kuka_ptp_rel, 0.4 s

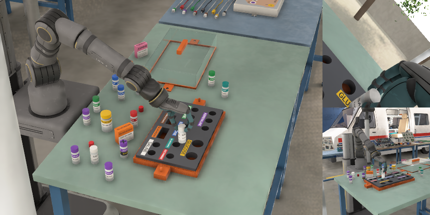R joints 42 26 32 93 10 21 -32, 601 -95 106, 16 2 -99, 98 10 16, 17, tips 12 22 104, 18 51 105, 4 52 105. Torso joints 491. Camera 1003 -1361 1120, -29 77 -58, 94 34 -1

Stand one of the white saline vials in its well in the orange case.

PTP_REL {A1 22.62, A2 -3.86, A3 17.23, A4 11.31, A5 9.49, A6 -0.27, A7 -15.27}
GRIP(2.3)
